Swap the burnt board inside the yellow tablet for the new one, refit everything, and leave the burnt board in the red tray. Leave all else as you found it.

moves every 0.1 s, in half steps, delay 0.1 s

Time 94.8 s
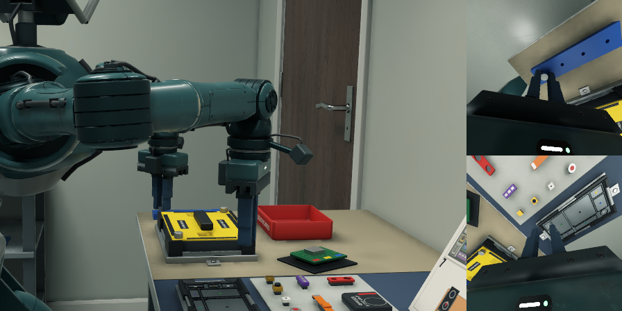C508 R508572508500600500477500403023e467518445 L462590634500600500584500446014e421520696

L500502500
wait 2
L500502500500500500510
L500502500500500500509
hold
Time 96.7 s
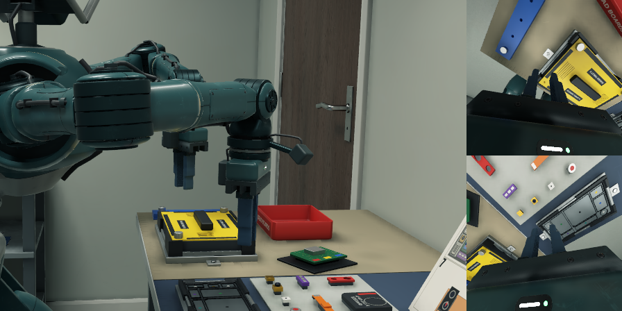C508 R508572508500600500477500403023e467518445 L477572608500600501557501418023e450506678

L557500408500532500500
L555500408500532500500
L555500408500530500500
L557500408498530500500
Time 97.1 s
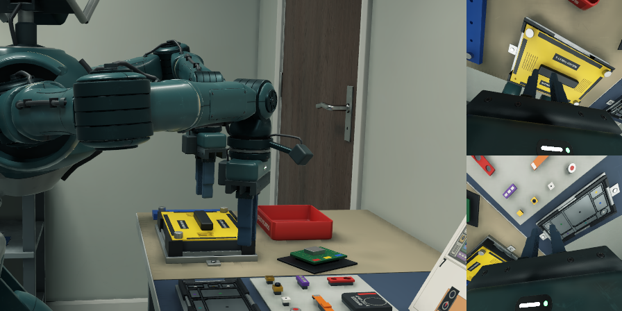C508 R508572508500600500477500403023e467518445 L488573589499600501537501407023e465507660

L557500410498532500500e539506407
L557500412500530498500
L552502418500528498500
L543504429498524500500
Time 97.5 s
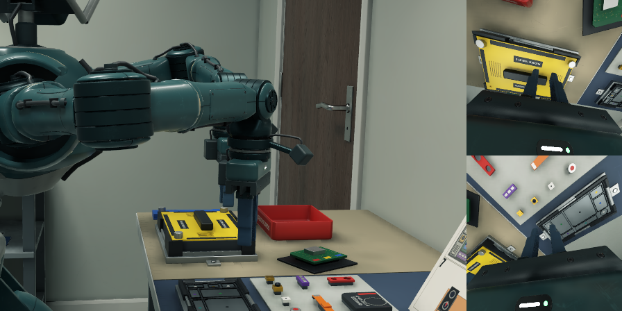C508 R508572508500600500477500403023e467518445 L500572569499600501516501401023e474508640

L532512452498518500500
L518522477
L508524495500502498500
L502512500500500498500
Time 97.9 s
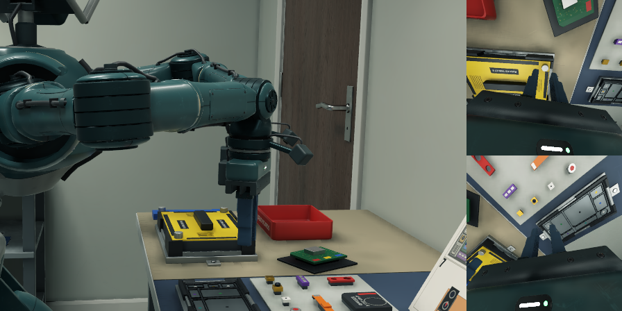C508 R508572508500600500477500403023e467518445 L506575558499600500502500400023e477512628

hold
L500500502
hold
hold
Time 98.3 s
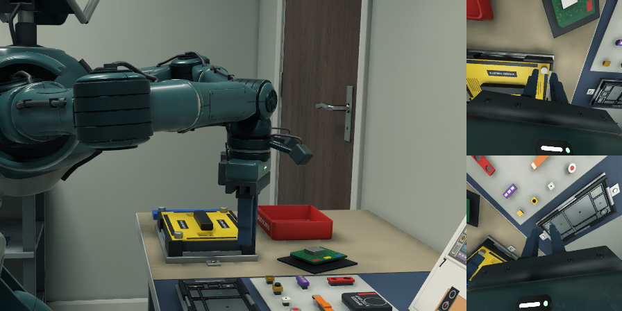C508 R508572508500600500477500403023e467518445 L506577558500600500502500400023e477513628

L500512500
L500524500
L500528500
L500524498
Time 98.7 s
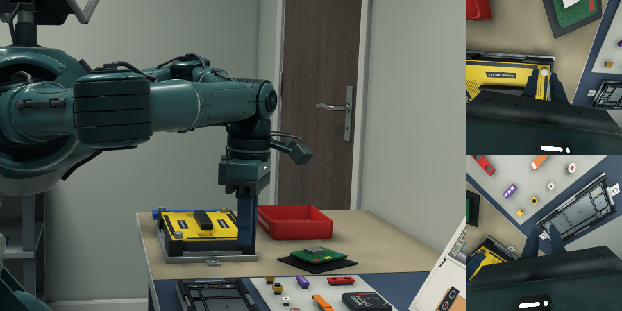C508 R508572508500600500477500403023e467518445 L506579558500600500502500400023e477514628

L500518498
L502512500
hold
hold
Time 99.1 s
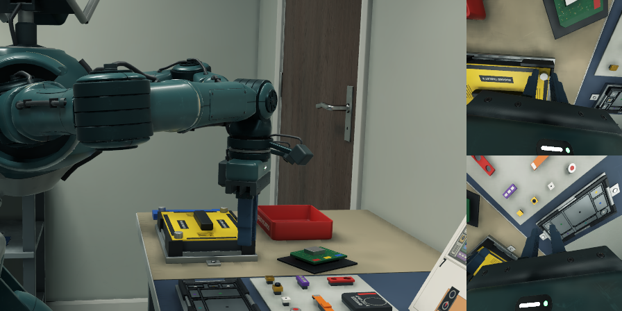C508 R508572508500600500477500403023e467518445 L507583558500600500502500400023e478517627

L500500500500500500485
hold
hold
hold
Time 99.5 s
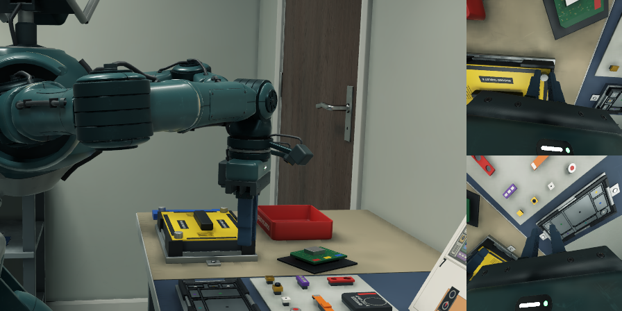C508 R508572508500600500477500403023e467518445 L507583558500600500502500400015e478517627

hold
L500498500
L500496500e498490502
L500494500
L498494500
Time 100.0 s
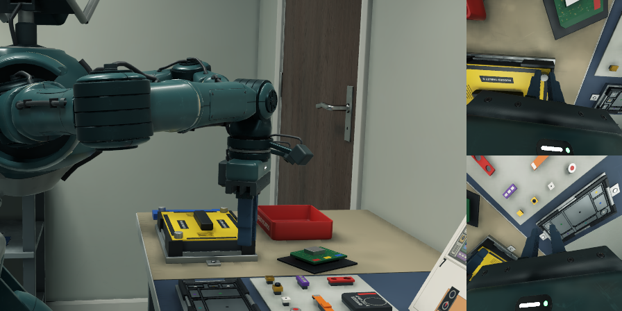C508 R508572508500600500477500403023e467518445 L507583558500600500502500400014e478516627

L498496500
L500498500
hold
hold
R491500515500538500500 L500480502
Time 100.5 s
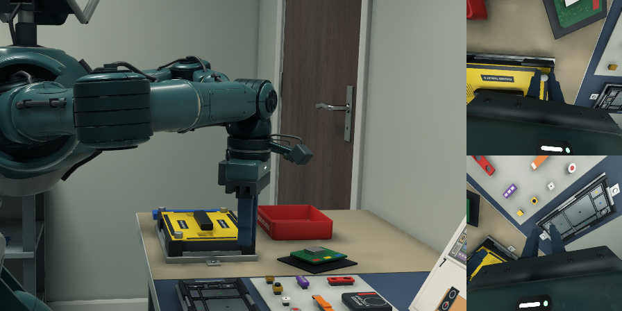C508 R508572508500600500477500403023e467518445 L507582558500600500502500400014e477515627

R480500531500578500500 L497460508500498500500
R473500540500598500500e521486520 L494452534500494500500
R473500542500604500500 L487460563500490500500
R473500544500608500500 L481476589500486500500
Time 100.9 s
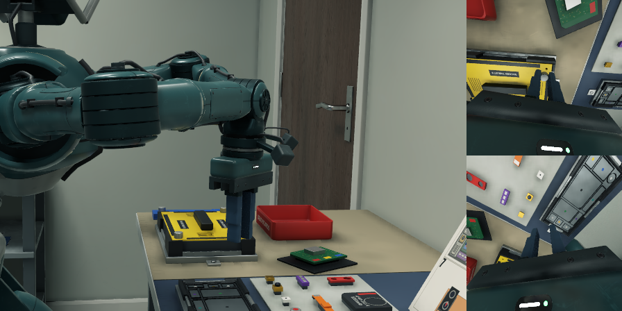C508 R504572513500600500438500422023e470517447 L506576561500600500504500400014e477512630

R473502544500608500500 L478492603500484500500e471486600
R473502542500608498500 L478500609500484502500e465490598
R473500542500608498500 L478500611500484502500e457494597
R471500542500608500500 L478500611502484500500e451498593
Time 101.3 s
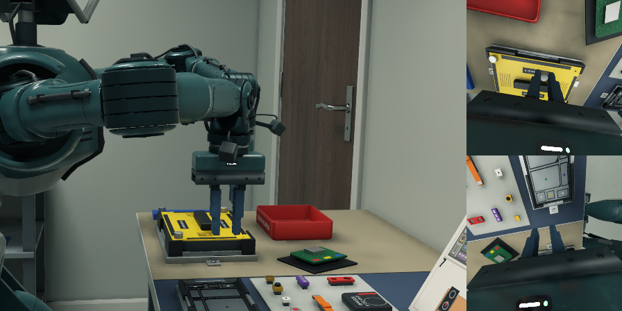C508 R499572522500600500401500488023e475514452 L502572581500600500515500401014e471509650

R473500542500608500500 L478500611502484500500e443500592
R473500542500608500500 L478500611500484500500e438502586
R473500542500608500500 L478500611500484500500e432506581
R473500544500608500500 L478500611500484502500e428510575
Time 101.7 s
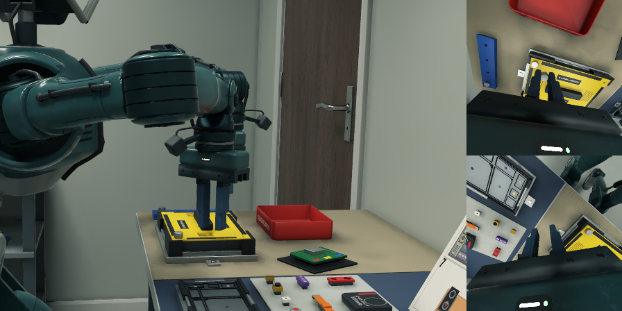C508 R493572531500600500420500560023e480512458 L498572605500600500526500404014e459509670

R473500544500608498500 L478502609500484502500e427512567
R473502542500608498500 L478506607502484500500e423510561
R473502542500608500500 L481514601502486500500e428514551
R471500542500608500500 L484532577500486500500
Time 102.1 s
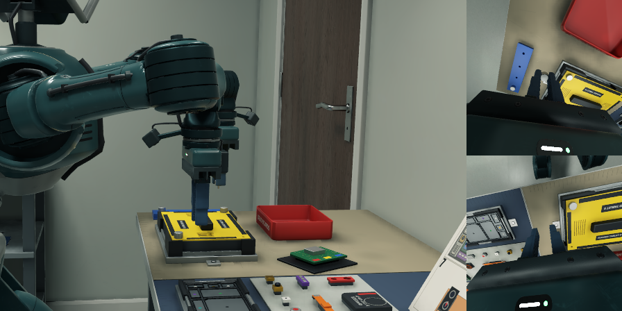C508 R487572540500600500485500599023e486508466 L493573628500600500538500407014e443511685

R473500542500608500500e520476550 L490550549500488500500
R473502542500608500500e518476549 L496552524
R475504540500602500500e516478549 L499540508502498500500
R478508532500572500500 L500522500
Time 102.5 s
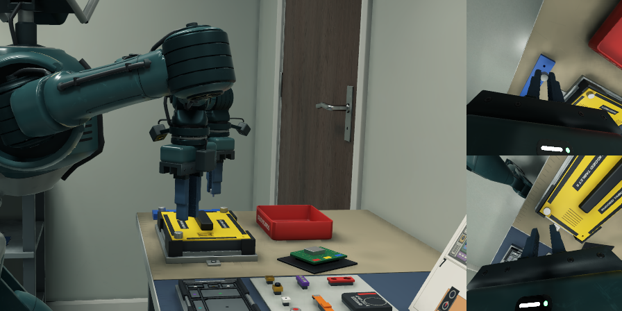C508 R481573549500600500558500581023e490504476 L491581639500600500545500410014e435516690

R484512523500538500500
R493510512
R498506504
hold
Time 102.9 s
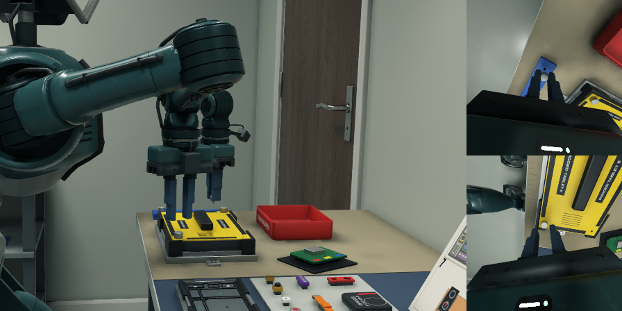C508 R478575554500600499583501556023e493502483 L491584640500600500545500411014e436517690

hold
L502512500
L502524500
L502524500
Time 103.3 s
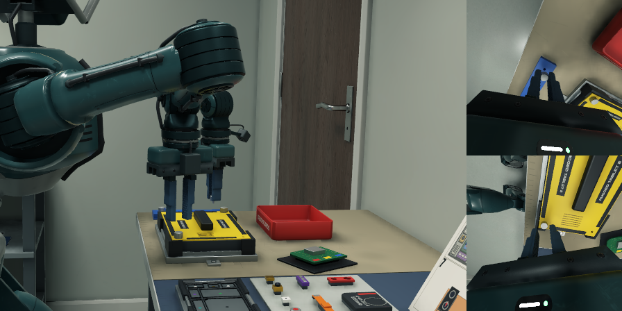C508 R478575554500600500582501557023e493502483 L491585639500600500545500411014e436517690

L500514500
L500510500
L500510500
L500512500
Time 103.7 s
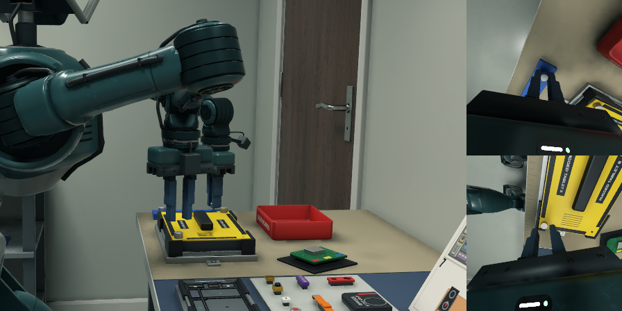C508 R478575554500600500582501557023e493502483 L491589639500600500545500411014e436518690

L500510500
L500506500
hold
hold
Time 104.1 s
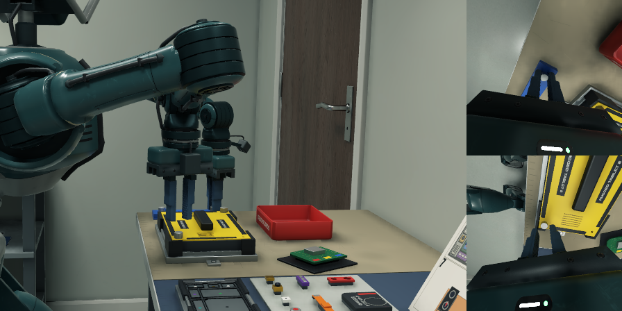C508 R478575554500600500582501557023e493502483 L491591639500600500545500411014e437519690

L500500500498500500510
L500500500498498500508
hold
hold
L500492500500504500500
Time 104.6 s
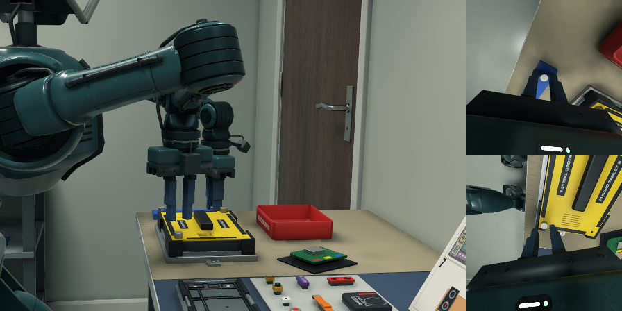C508 R478575554500600500582501557023e493502483 L491591639500600499546499411022e436519690

L500474500500512500500
L500462498500534500500
L500460498500570500500e498478498
L500464496502594502500
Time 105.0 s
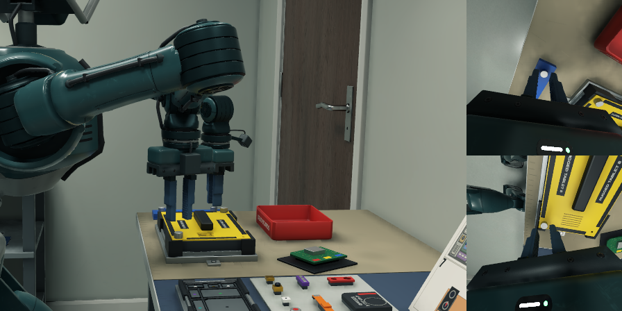C508 R478575554500600500582501557023e493502483 L491586639500600499535499406022e436518690

L502466494502604500500
L503466490500606502500
L501468486500606502500
L503470480500604500500e511486493
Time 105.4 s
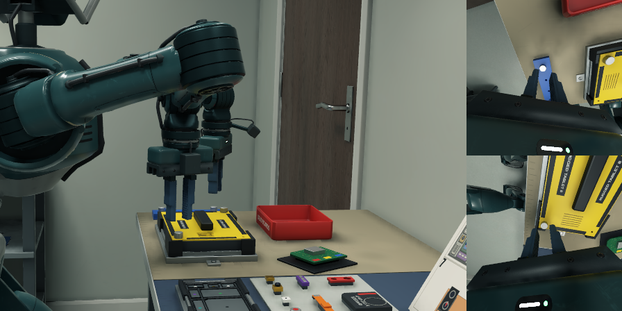C508 R478575554500600500582501557023e493502483 L492579638500600500465500406022e436515689

L504476476500604500500e515484489
L506482472500604502500
R500500500 L506488468500604502500
L506494466500604500500
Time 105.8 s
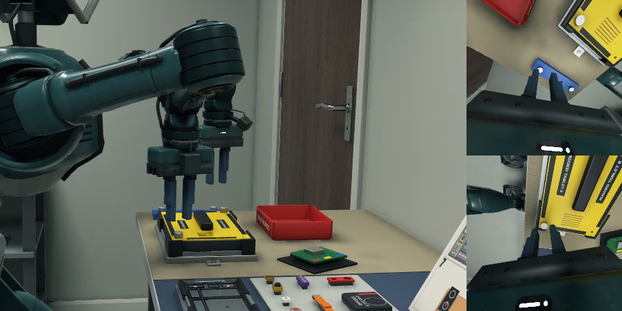C508 R478575554500600500582501557023e493502483 L492573633500600500411500455022e439513687

L507498464500606500500e525498484
L507500464500606500500e525494482
L507500464500604500500
L507500464500604500500
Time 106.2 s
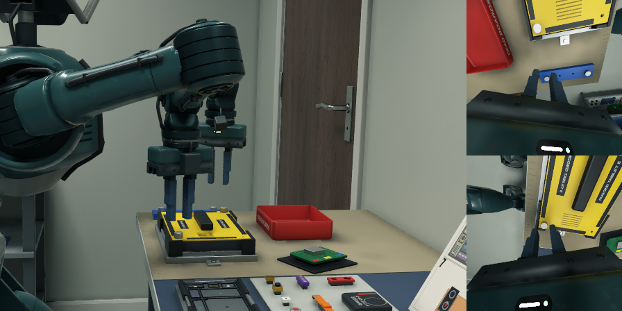C508 R478575554500600500582501557023e493502483 L494573626500600500404500529022e445513684

L506500466500604502500
L506500466500606502500e526502480
L507500464500606500500e526500478
L507500464500604500500e524500480
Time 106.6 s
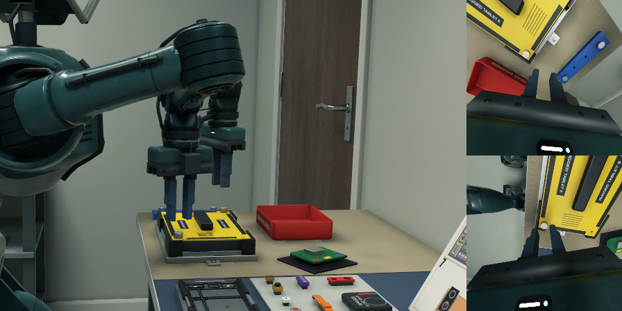C508 R478575554500600500582501557023e493502483 L495572619500600500450500587022e450514680

L507500464500604500500e526504476
L506502466500604502500e524504478
L506504466500604502500e522506480
L506510472500586500500e517506483
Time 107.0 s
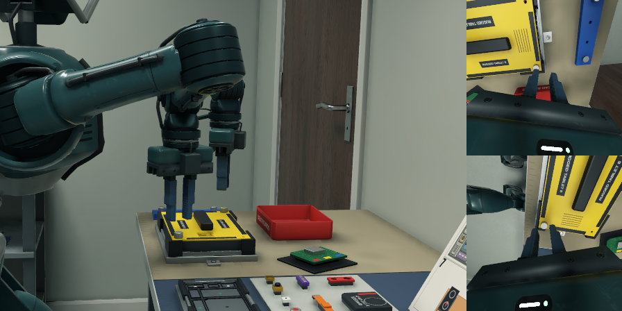C508 R478575554500600500582501557023e493502483 L496573611500600500523500597022e455514675

L503520482500552500500e511510491
L500522494500522500500e504512498
hold
L500502500
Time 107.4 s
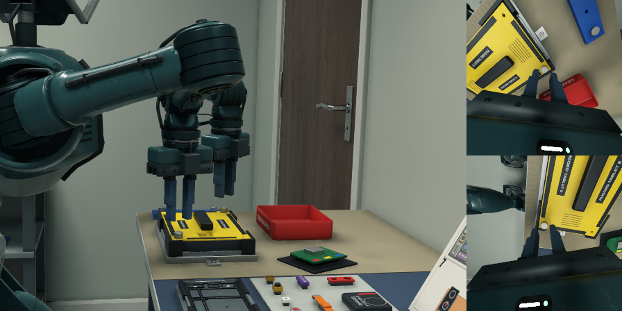C508 R478575554500600500582501557023e493502483 L497576607500600500562500579022e458516672

hold
hold
R500508498 L500508500
R500518496 L502514500
R500524496 L502520500
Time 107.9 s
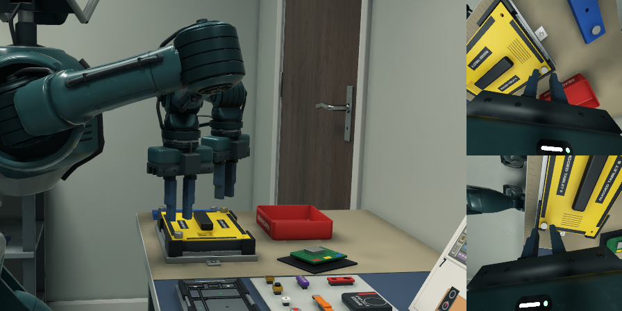C508 R478575554500600500582501557023e493502483 L497577607500600500562500579022e458517672

R500524498 L500522500
R500520500 L500520500
R500516500 L500518502
R500514500 L500514502
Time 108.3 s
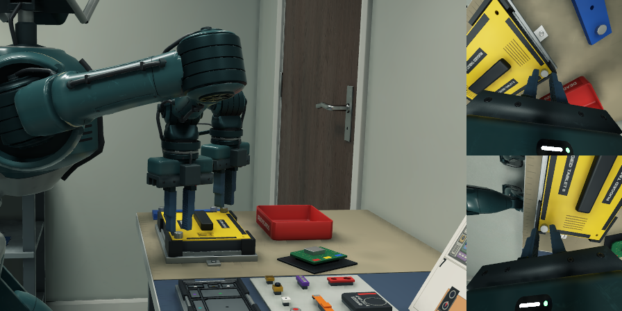C508 R478580554500600500582501557023e494505483 L497581607500600500562500579022e459519672

R500510500502500498477 L500510500500500500478
R500506500 L500506500
R500502500500500500500
hold
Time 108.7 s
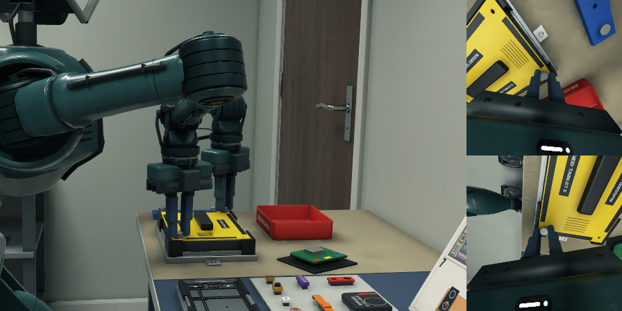C508 R478582554500600501582499557015e494506483 L497583607500600500562500579015e459520672

R500502500500492500500 L500502500500492500500
R500502500500452500500 L500502500500452500500
R500502500500408500500 L500502500500410500500e500496500
R500502500500384500500 L500502500500386498500
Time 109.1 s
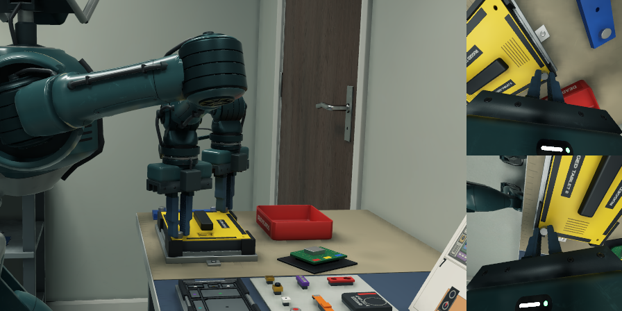C508 R478582554500600500575500567014e494507483 L497583607500600500551500586014e459520672

R500502500500378500500 L500502500500380498500
R498502500500378500500e500504500 L500502500500380498500e500498500
R498502498500378502500 L500502500500380500500
R498502498498378502500 L500502500500380500500
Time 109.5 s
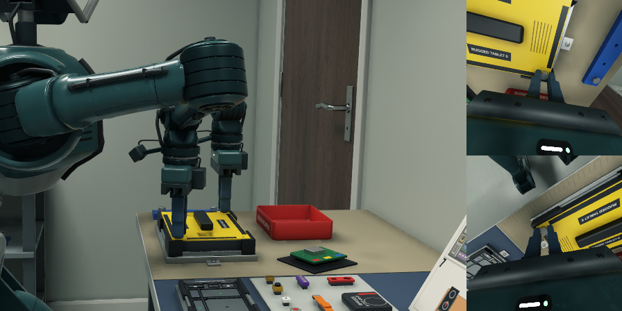C508 R478582554500600500500500600014e494508483 L497583607500600500471500596014e459519672

R498502498498378500500 L500502498500380498500e500496500
R498502498500378500500 L500502498500380498500
R498502498500380502500e500502500 L500502498500380498500
R498502498498378502500 L502502498498380500500
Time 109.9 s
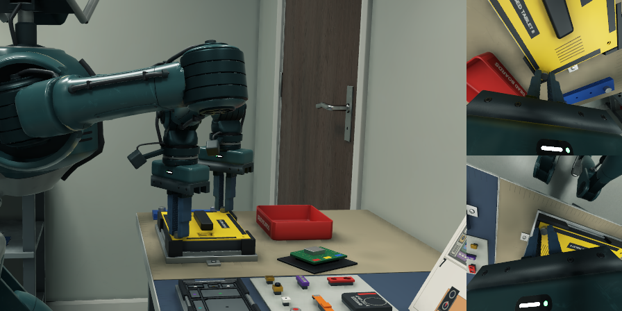C508 R478582554500600501423500564014e494510483 L497583607500600500409500541014e459519672

R500502498498378500500 L502502498498380498500e498494502
R500502496500378500500 L502502498500380498500
R500502496500380500500e500506498 L500502498500380498500
R500502496498380500500 L500502498500382498500
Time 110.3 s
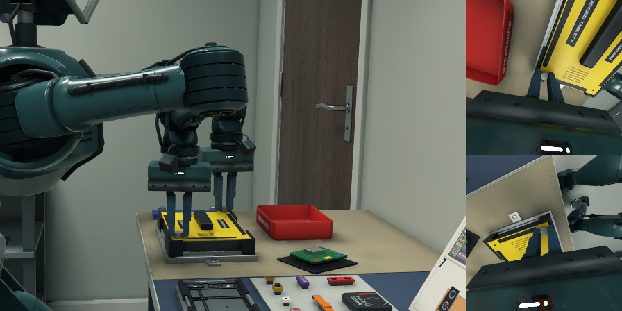C508 R478582554500600501402500483014e495511483 L497583607500600500409500458014e459518672

R500502496498378500500 L500502498500382498500
R502502496498378500500e500502500 L502502500500382498500e500496498
R502502496500378500500 L502502498500380498500
R502502498500378500500 L502502498500382498500
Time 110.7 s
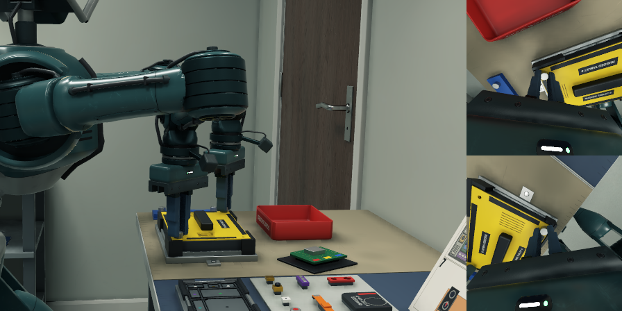C508 R478582554500600500450500414014e495511482 L497583607500600500472499404014e459517672

R502502498498378500500e500500500 L502502500500382498500e502494500
R502502498500380500500 L502502500500382498500
R502502498500380500500 L502502500500380500500
R502502498500378500500 L502502500500380500500e500494500
